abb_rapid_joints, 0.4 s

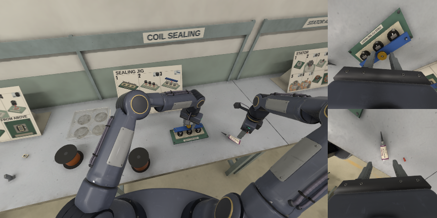R joints 29 29 4 95 -26 50 -62, 443 -414 107, 0 0 -100, 80 -60 0, 60. L joints -25 76 24 58 -45 68 -151, 514 -147 62, 1 0 -100, 49 87 0, 41. Torso joints 530. Base. Head 0 49. Camera 52 -2 741, 66 0 -75, 0 -100 0
T_ROB_R: MoveAbsJ [28.5,29.0,4.1,95.1,-26.3,50.3,-62.0], vmax, fine, tool0;
T_ROB_R: g_MoveTo 60.4;
T_ROB_L: MoveAbsJ [-24.8,76.2,24.5,58.1,-44.8,67.7,-150.5], vmax, fine, tool0;
T_ROB_L: g_MoveTo 41.1;
Set_torso [529.8];
Set_base [0.0,0.0,0.0];
Set_head [0.0,48.8];

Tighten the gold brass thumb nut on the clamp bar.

T_ROB_L: MoveAbsJ [-27.2,75.4,19.5,58.1,-40.0,66.1,-123.3], vmax, fine, tool0;
Set_head [-0.2,48.8];
